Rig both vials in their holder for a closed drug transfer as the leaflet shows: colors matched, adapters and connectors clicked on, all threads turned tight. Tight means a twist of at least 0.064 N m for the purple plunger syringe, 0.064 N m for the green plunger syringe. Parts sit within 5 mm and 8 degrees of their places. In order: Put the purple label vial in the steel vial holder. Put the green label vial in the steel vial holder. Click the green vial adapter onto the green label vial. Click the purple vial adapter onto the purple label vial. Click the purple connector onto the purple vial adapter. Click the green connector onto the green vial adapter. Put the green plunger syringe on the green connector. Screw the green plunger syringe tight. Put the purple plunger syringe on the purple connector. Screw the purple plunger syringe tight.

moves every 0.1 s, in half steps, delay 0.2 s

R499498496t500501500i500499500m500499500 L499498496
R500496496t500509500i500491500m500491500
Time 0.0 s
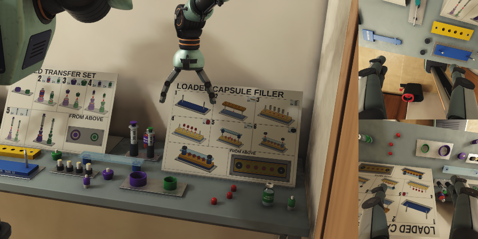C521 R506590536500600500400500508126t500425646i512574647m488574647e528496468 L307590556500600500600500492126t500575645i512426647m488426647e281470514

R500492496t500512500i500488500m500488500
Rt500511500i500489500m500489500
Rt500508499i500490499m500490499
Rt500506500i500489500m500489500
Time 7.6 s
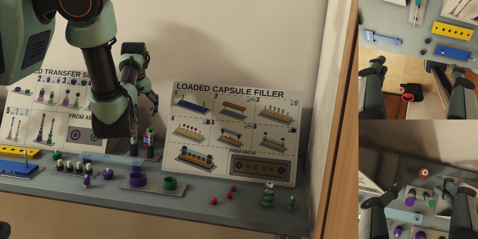C521 R468618584504593537600495501066t500458646i512541647m488541647e460589486 L307591556500600500600500492126t500575645i512426647m488426647e281470513

R514520508
hold
hold
hold
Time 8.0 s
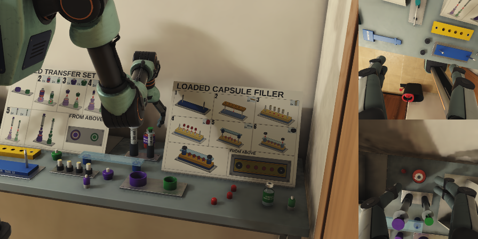C521 R473628588502596527600500492066t500458646i512541647m488541647e464585494 L307591556500600500600500492126t500575645i512426647m488426647e281470513

R501514502t500504500i500496500m500496500
R501532508500502500500t500505500i500495500m500495500
R502544510i500495500m500495500
R502544510t500505500i500495500m500495500
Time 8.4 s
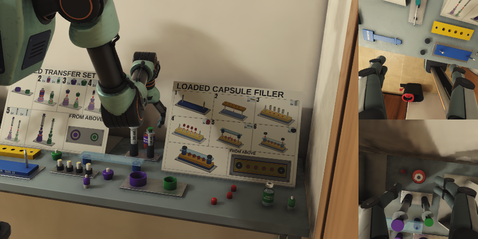C521 R473629588502596528600500492065t500458646i512540647m488540647e464586494 L307590556500600500600500492126t500575645i512426647m488426647e281470513

R501540508t500505500i500495500m500495500
R500532506t500505500i500495500m500495500
R500522504t500506500i500495500m500495500
R501514502t500506500i500495500m500495500
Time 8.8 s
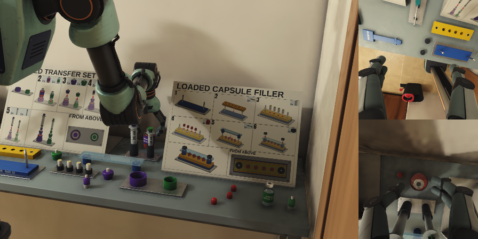C521 R474638591502596527600500491052t500464646i512534647m488534647e463585495 L307591556500600500600500492126t500575645i512426647m488426647e281470513

R501506502t500506500i500495500m500495500
R502502499t500506500i500495500m500495500
R501500497t500506500i500495500m500495500
Rt500501500i500498500m500499500
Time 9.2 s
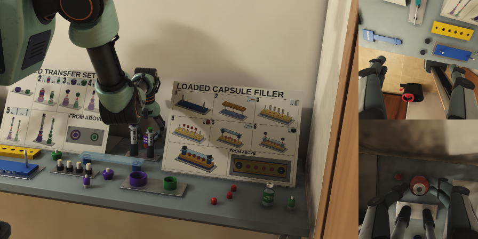C521 R474642592502596528600500491040t500471646i512528647m488529647e462584496 L307591556500600500600500492126t500575645i512426647m488426647e281470513

Rt500507498i500496499m500495499
Rt500513495i500491497m500491497
R501496497t500518493i500487496m500487496
R501482497t500517494
R499462498i500487497m500487497
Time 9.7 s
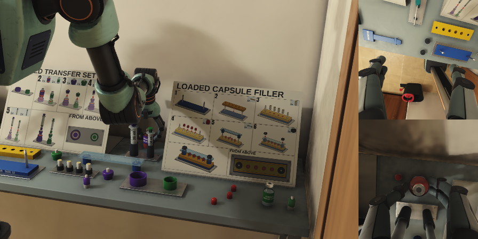C521 R474642592502596528600500491035t500474646i512526647m488526647e462584496 L307591556500600500600500492126t500575645i512426647m488426647e281470513

R495444493502500499500
R491438486504500499500
R489446481506500498500
R489462481
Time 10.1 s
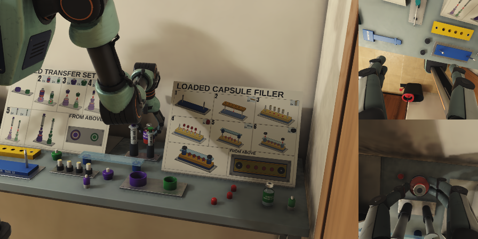C521 R473636592502596528600500491034t500475645i512526647m488526647e462585496 L307591556500600500600500492126t500575645i512426647m488426647e281470513

R495480487502500499500
hold
hold
hold
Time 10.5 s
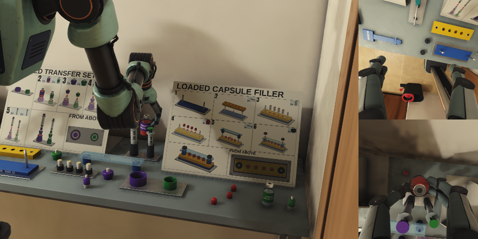C521 R471628589504595531600499491034t500475645i512526647m488526647e461586493 L307590556500600500600500492126t500575645i512426647m488426647e281470513

R499496498
R499486498e499486503 L500488496e504488505
R501470497e499470503 L500470496e504472505
R501454497e501458502 L500454496e503458503
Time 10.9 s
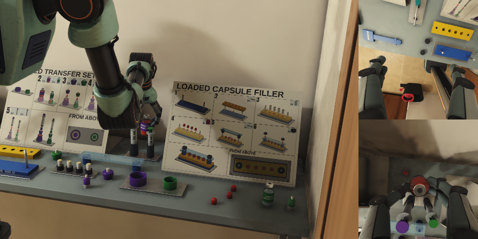C521 R471628589504595531600499491034t500475645i512526647m488526647e461586492 L307591556500600500600500492126t500575645i512426647m488426647e281470513

R500448496e501454502 L500446496e502452499
R501446497e500454504 L501446497e502452499
R501454497e499456503 L501454497e504456505
R502468499e498458501 L501470497e507464512
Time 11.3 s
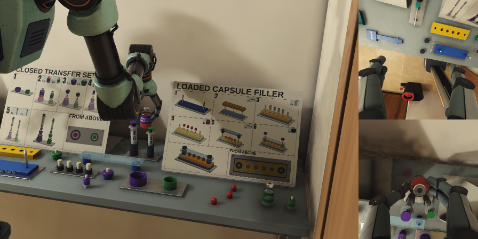C521 R471620589504595531600499491034t500475645i512526647m488526647e461579493 L307583556500600500600500492126t500575645i512426647m488426647e281462513

hold
hold
hold
hold
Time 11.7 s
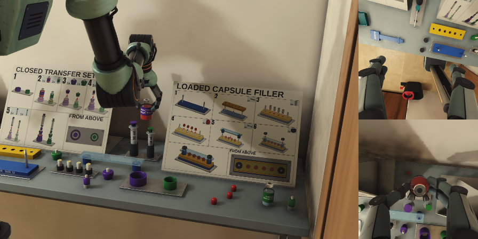C521 R471613589504595531600499491034t500475645i512526647m488526647e461572493 L307576556500600500600500492126t500575645i512426647m488426647e281455514

hold
R491480482504500499500
R484462468508500497500
R475448445509500497500
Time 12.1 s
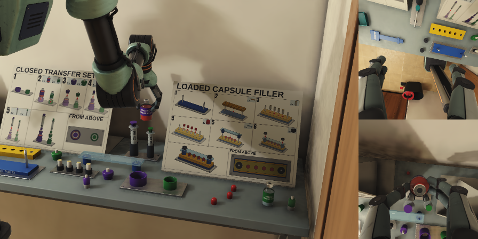C521 R471614589504595531600499491034t500475645i512526647m488526647e461572492 L307576556500600500600500492126t500575645i512426647m488426647e281456514

R471444428511500496500i500486496m500486496
R471452409510500498500
R477464398508502499500
R486484392
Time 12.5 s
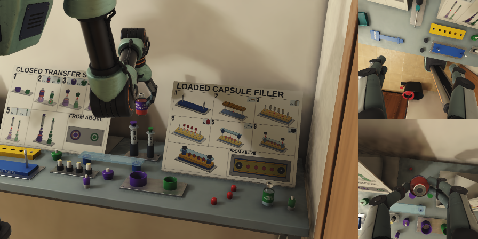C521 R467605579506593537600497491034t500475645i512526647m488526647e458577482 L307576557500600500600500492126t500575645i512426647m488426647e282455514

R494502391500502500500
R502518395496502501500
R508530399493504505500
R512540400491504505500
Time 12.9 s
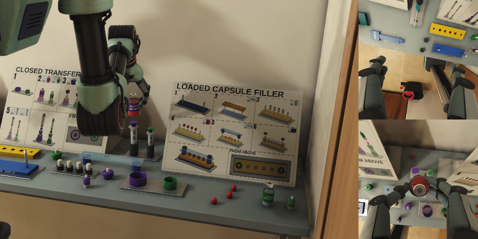C521 R463601558507591540599497490033t500475645i512526647m488526647e456580461 L307576556500600500600500492126t500575645i512426647m488426647e282455514

R515546401491504503500
R518552404491504503500
R517556406491504503500
R515556413491504503500
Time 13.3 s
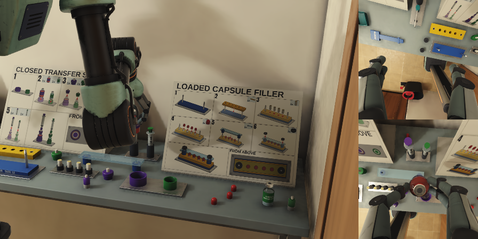C521 R465609537506593535599499487033t500475645i512526647m488526647e465577440 L307576556500600500600500492126t500575645i512426647m488426647e282455514

R513554419491504503500 L499498498
R509544437
R504532454498502501500
R501516474
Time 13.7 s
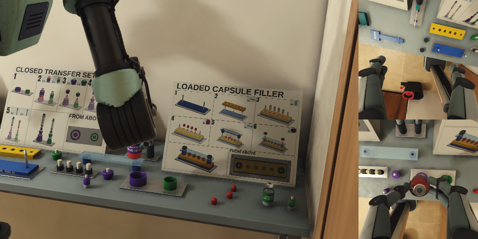C521 R468620519504596529599500485033t500475645i512526647m488526647e475567423 L307576556500600500600500492126t500575645i512426647m488426647e282455514

hold
hold
hold
hold
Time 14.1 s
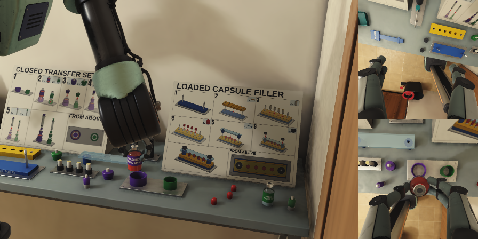C521 R468625513504596528599500484033t500475645i512526647m488526647e476564418 L307576556500600500600500492126t500575645i512426647m488426647e282455514

R503504509
R505510524499500498500
R506516534
R504518535
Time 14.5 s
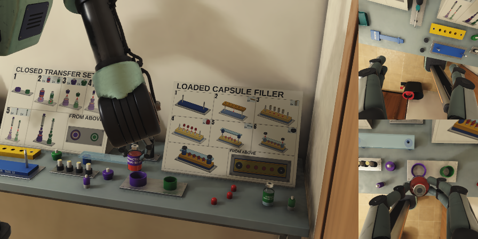C521 R468625514504596528599500484033t500475645i512526647m488526647e476564419 L307576556500600500600500492126t500575645i512426647m488426647e282455514

R503522526
R504526516
R501528504
R501528497500500500500
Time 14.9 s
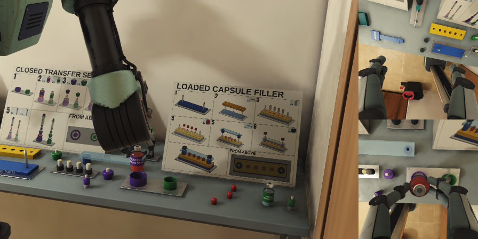C521 R469629521505596527599499484033t500475645i512526647m488526647e472570425 L307576557500600500600500492126t500575645i512426647m488426647e282455514

R501528497
R500528500
R500524500t500515496
R501520497
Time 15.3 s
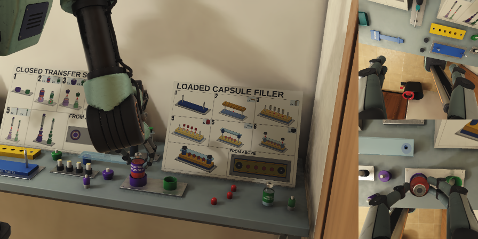C521 R470636522505596527599499484033t500475645i512526647m488526647e469571427 L307576556500600500600500492126t500575645i512426647m488426647e282455514

R501514497
R499508496
hold
hold
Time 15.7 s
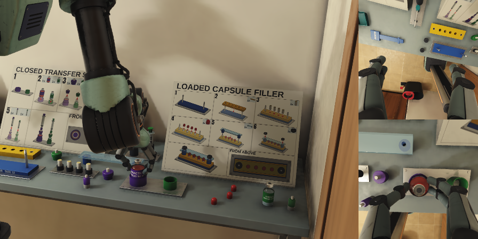C521 R470641522505596527599499484034t500475646i512525646m488526646e467572427 L307576556500600500600500492126t500575645i512426647m488426647e282455514

hold
R501500497t500512496i500490497m500490497
Rt500504499i500497499m500496499
Rt500499500i500501500m500501500
Rt500498500i500502500m500502500
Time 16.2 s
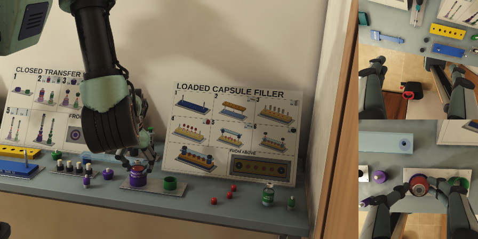C521 R470641522505596527599499484036t500473646i512526647m488527646e467572427 L307576556500600500600500492126t500575645i512426647m488426647e282455514

Rt500497500i500503500m500503500
Rt500496500i500504500m500504500
Rt500495500i500505500m500504500
R500490496t500494500i500506500m500505500
R498468490t500495500m500504500
R502446482499494498500
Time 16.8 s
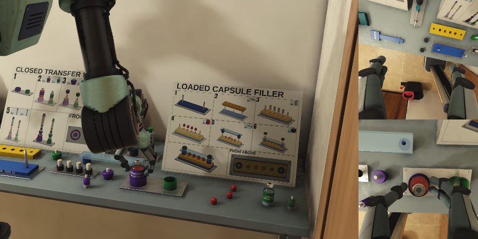C521 R470641522505596527599499484045t500468646i512531647m488531646e467572427 L307576556500600500600500492126t500575645i512426647m488426647e282455514

R512432474499482492500
R524436474498464484500
R538458475498446477500
R546484481495436474500
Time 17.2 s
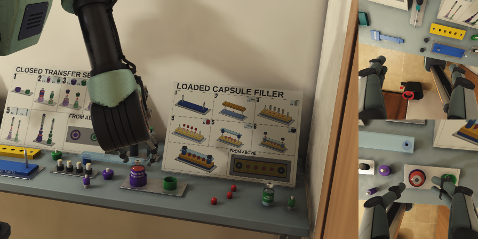C521 R471630518507596527600495492052t500464646i512535647m488534646e472569424 L307576556500600500600500492126t500575645i512426647m488426647e282455514

R552498485492432471500
R550504490491432469500
R550508490489434470500
R551508488487432471500
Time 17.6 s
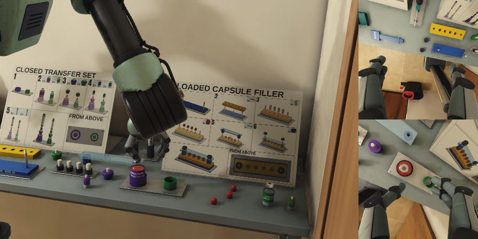C521 R480627515512595527590478537053t500464646i512535647m488534646e487560421 L307576556500600500600500492126t500575645i512426647m488426647e282455514

R550508490485432471500
R552510490483432472500
R552510490481432473500
R552510490480434473500
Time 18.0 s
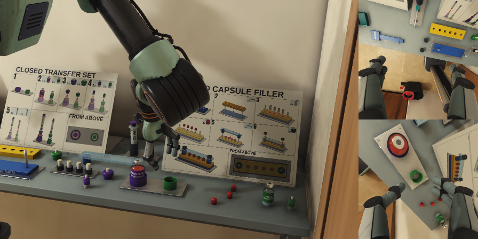C521 R491629513519595526556468576053t500464646i512535647m488534646e497554422 L307576556500600500600500492126t500575645i512426647m488426647e282455514

R550508492478434474500
R550508492476434475500
R550508492475434477500
R550508492473434478500
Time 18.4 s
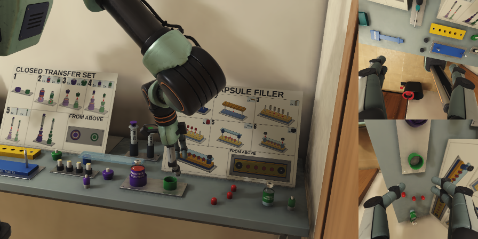C521 R502631511526594522508475597053t500464646i512535647m488534646e503549425 L307576556500600500600500492126t500575645i512426647m488426647e282455514

R550506492471434479500
R550504492469434479500
R548504493468436482500
R548504493467436485500
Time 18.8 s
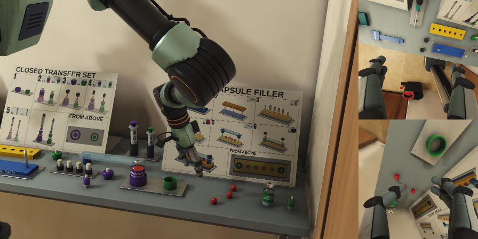C521 R513633510531594516460497592053t500464646i512535647m488534646e508546428 L307576556500600500600500492126t500575645i512426647m488426647e282455514

R550504492465434485500
R550502490463434486500
R550502490462436489500
R548500491460436491500
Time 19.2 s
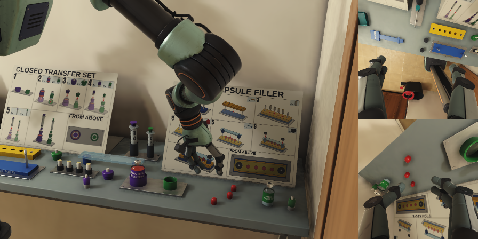C521 R523634508535593509425523562053t500464646i512535647m488534646e511544432 L307576556500600500600500492126t500575645i512426647m488426647e282455514

R548498491460436491500
R548496491459438494500
R547496489457438494500
R545494490457440499500
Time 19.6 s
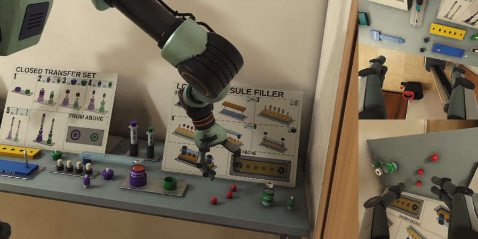C521 R533634507539592500409539513053t500464646i512535647m488534646e512544435 L307576556500600500600500492126t500575645i512426647m488426647e282455514

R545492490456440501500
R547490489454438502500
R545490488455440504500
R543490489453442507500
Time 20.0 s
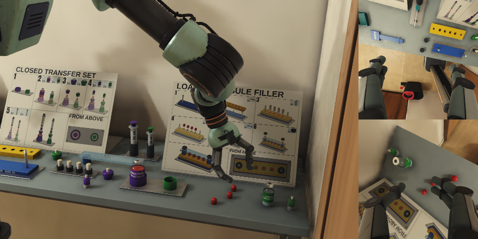C521 R543633504542590488414535463053t500464646i512535647m488534646e513545439 L307576556500600500600500492126t500575645i512426647m488426647e282455514

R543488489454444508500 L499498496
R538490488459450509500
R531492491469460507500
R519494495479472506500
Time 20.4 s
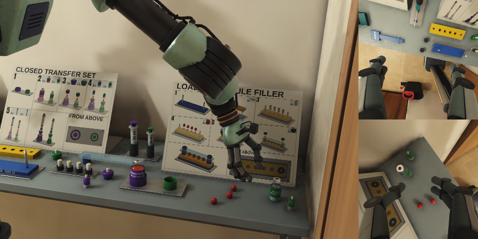C521 R552631502544587477436512424053t500464646i512535647m488534646e513547444 L307576556500600500600500492126t500575645i512426647m488426647e282455514

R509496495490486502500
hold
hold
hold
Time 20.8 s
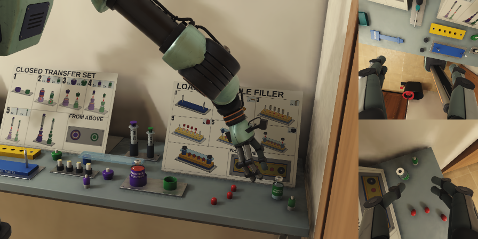C521 R556630501546585473450499413053t500464646i512535647m488534646e513548446 L308576556500600500600500492126t500575645i512426647m488426647e282455514

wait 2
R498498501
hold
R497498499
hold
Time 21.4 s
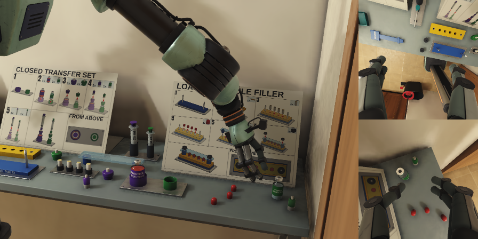C521 R556630501546585473450500413053t500464646i512535647m488534646e513548446 L307576556500600500600500492126t500575645i512426647m488426647e282455514

hold
R510500511506500500500
R522500526511500500500
R535498538507506502500
R538496539501510502500
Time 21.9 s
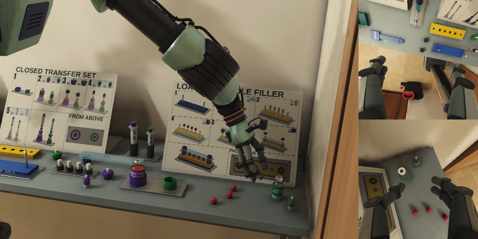C521 R557631503546585476450502413053t500464646i512535647m488534646e512549446 L307576556500600500600500492126t500575645i512426647m488426647e282455514

R531496531496512500500
R518494519493510498500
R505496507
R500496500497500499500
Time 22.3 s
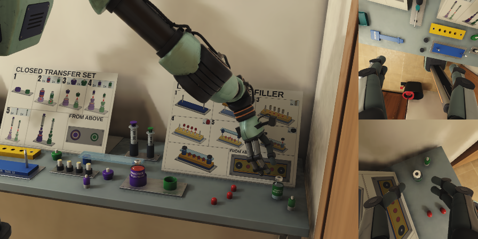C521 R564631510543586472444501417053t500464646i512535647m488534646e510553456 L308576556500600500600500492126t500575645i512426647m488426647e282455514

hold
R499496496
R499500496t500504500i500496500m500496500
R506512493t500505500i500495500m500495500
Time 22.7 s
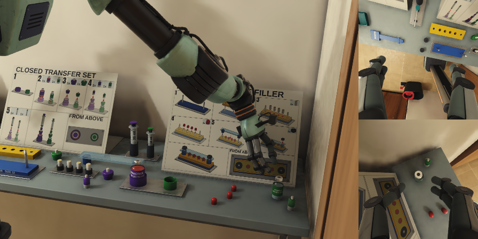C521 R565630511543585470443500418053t500464646i512535647m488534646e509554459 L307576556500600500600500492126t500575645i512426647m488426647e281455514

R515526488t500505500i500495500
R520536484t500506500i500495500m500495500
R520538484t500506500i500495500m500495500
R518534485t500506500i500495500m500495500
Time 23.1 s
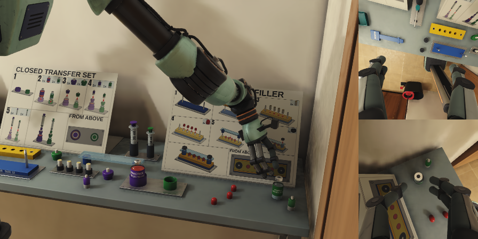C521 R567634509543585470443500418044t500469646i512530647m488530646e508555460 L307576556500600500600500492126t500575645i512426647m488426647e282455514

R514528486501500497500t500506500i500495500m500495500
R508522488t500506500i500495500m500495500
R508512493t500506500i500495500m500495500
R503504497500500500500t500506500i500495500m500495500
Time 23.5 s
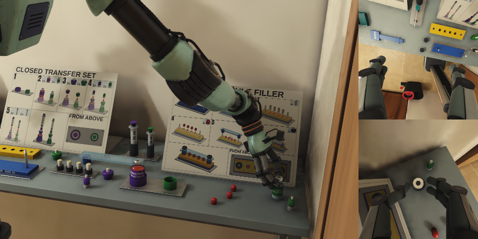C521 R570641507544585470443500418030t500477646i512524647m488524646e506557463 L308576556500600500600500492126t500575645i512426647m488426647e281455514

R499502498t500503500i500495500m500500501
Ri500499500m500499500
Rt500508497i500496498m500494498
Rt500514495i500491497m500489497
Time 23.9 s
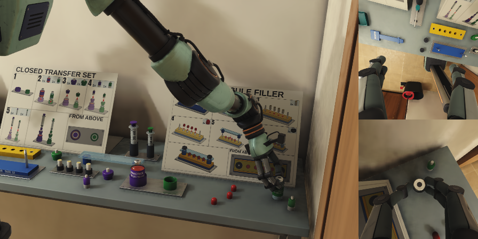C521 R571642506544585470443500418024t500480646i512521647m488522647e505558464 L307576556500600500600500492126t500575645i512426647m488426647e281455514

Rt500517493i500488496m500487496
R499496498i500488496m500487496
R499476498t500516493i500487496m500486495
R499456498504504499500
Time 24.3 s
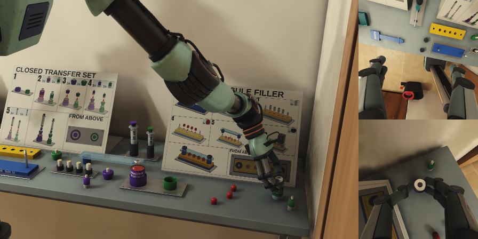C521 R571642506544585470443500418021t500482645i512520646m488521647e505558465 L307576556500600500600500492126t500575645i512426647m488426647e281455514

R494456502519520493500
R485472506534540488500
R480484509542550487500
R480486514544556486500
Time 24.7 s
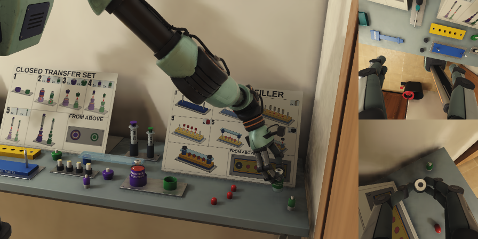C521 R570636507544586473436509424020t500483645i512520646m488521647e509555459 L308576556500600500600500492126t500575645i512426647m488426647e281455514

R480488514545558488500t500513495i500490497m500488496
R481488513543558490500t500511496i500492498m500490497
R481488513544558492500
R481486513542560493500i500491497m500489496
